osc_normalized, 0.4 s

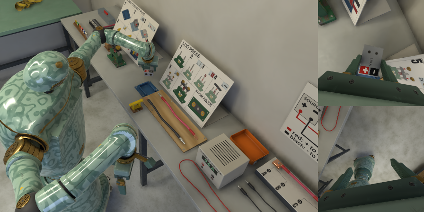R 457 -247 278, 0 0 -100, 0 -100 0, 110. L 393 546 95, 0 40 -92, 100 3 2, 55. Base. Camera 606 -683 1112, -8 68 -73, 99 15 3

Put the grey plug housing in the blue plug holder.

[0.000, 0.000, 0.000, 0.000, 0.000, 0.000, -1.00, -0.002, -0.312, -0.072, -0.012, 0.005, 0.705, 0.18, 0.000, 0.000, 0.000]
